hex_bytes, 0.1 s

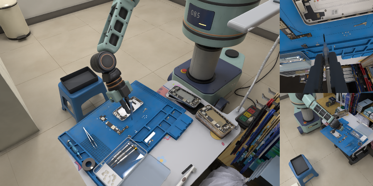R -38 601 474, 43 83 -37, 65 0 76, 10. Camera 1083, -1 71 70, 100 1 0

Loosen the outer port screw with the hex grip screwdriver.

8047FE805800800800FFF
